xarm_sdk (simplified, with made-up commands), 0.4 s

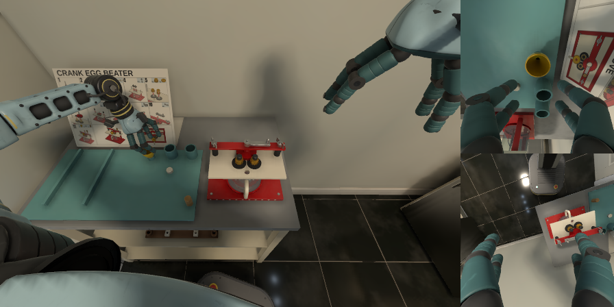R 403 -117 420, 0 0 -100, 0 100 0, 112, tips 19 -66 131, 19 66 131, -19 66 131, -19 -66 131. L 457 428 102, 7 -24 -97, 96 29 -1, 59, tips 19 38 131, 19 -38 131, -19 -38 131, -19 38 131. Base. Camera 125 25 585, 60 19 -78, 30 -95 0
right.set_servo_cartesian([402.9, -117.2, 420.1, -179.9, -0.1, -180.0])
right.set_gripper_position(850)
right.move_thumb(18.6, -65.9, 131.1)
right.move_index(18.6, 65.7, 131.2)
right.move_middle(-18.6, 65.7, 131.2)
right.move_ring(-18.6, -65.7, 131.2)
left.set_servo_cartesian([457.5, 428.4, 102.4, -179.5, 14.5, 107.3])
left.set_gripper_position(452)
left.move_thumb(18.6, 37.7, 131.0)
left.move_index(18.6, -37.9, 131.0)
left.move_middle(-18.6, -37.8, 131.1)
left.move_ring(-18.6, 37.9, 130.9)
base.move(0.0, 0.0, 0.0)

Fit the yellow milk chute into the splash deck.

right.set_servo_cartesian([402.8, -117.6, 420.1, -179.9, -0.2, -180.0])
left.set_servo_cartesian([455.9, 441.2, 82.9, -179.8, 14.6, 107.3])
left.set_gripper_position(454)
left.move_thumb(18.6, 37.4, 131.5)
left.move_index(18.6, -38.2, 131.1)
left.move_middle(-18.6, -38.2, 131.1)
left.move_ring(-18.6, 38.3, 131.0)
base.move(0.1, 0.1, 0.0)
